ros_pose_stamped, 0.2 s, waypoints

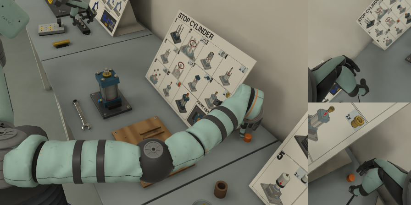R 766 -290 56, -2 1 -100, 96 27 -1, 40, tips 13 14 104, 20 66 105, 5 67 105. L 469 334 217, 0 0 -100, -100 -5 0, 13, tips 14 -21 91, 14 -57 91, 5 -36 62. Camera 221 -711 687, 36 68 -64, 88 -47 0
right_pose: {position: {x: 0.7659, y: -0.2901, z: 0.0563}, orientation: {x: -0.604, y: -0.797, z: 0.002, w: 0.008}}
right_gripper: {position: 0.0404}
right_thumb: {thumb_x: 0.0128, thumb_y: 0.0136, thumb_z: 0.1042}
right_index: {index_x: 0.0201, index_y: 0.0664, index_z: 0.1055}
right_middle: {middle_x: 0.0050, middle_y: 0.0667, middle_z: 0.1054}
left_pose: {position: {x: 0.4692, y: 0.3338, z: 0.2166}, orientation: {x: -0.724, y: 0.689, z: -0.001, w: 0.001}}
left_gripper: {position: 0.0132}
left_thumb: {thumb_x: 0.0144, thumb_y: -0.0210, thumb_z: 0.0909}
left_index: {index_x: 0.0145, index_y: -0.0574, index_z: 0.0914}
left_middle: {middle_x: 0.0052, middle_y: -0.0363, middle_z: 0.0624}

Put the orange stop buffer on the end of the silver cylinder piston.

right_pose: {position: {x: 0.7819, y: -0.2858, z: 0.0503}, orientation: {x: -0.607, y: -0.795, z: 0.001, w: -0.001}}
right_gripper: {position: 0.0402}
right_thumb: {thumb_x: 0.0129, thumb_y: 0.0126, thumb_z: 0.1045}
right_index: {index_x: 0.0201, index_y: 0.0652, index_z: 0.1055}
right_middle: {middle_x: 0.0050, middle_y: 0.0653, middle_z: 0.1055}
left_pose: {position: {x: 0.4687, y: 0.3329, z: 0.2166}, orientation: {x: -0.724, y: 0.690, z: -0.001, w: 0.000}}
left_gripper: {position: 0.0125}
left_thumb: {thumb_x: 0.0144, thumb_y: -0.0210, thumb_z: 0.0908}
left_index: {index_x: 0.0147, index_y: -0.0573, index_z: 0.0913}
left_middle: {middle_x: 0.0052, middle_y: -0.0363, middle_z: 0.0625}
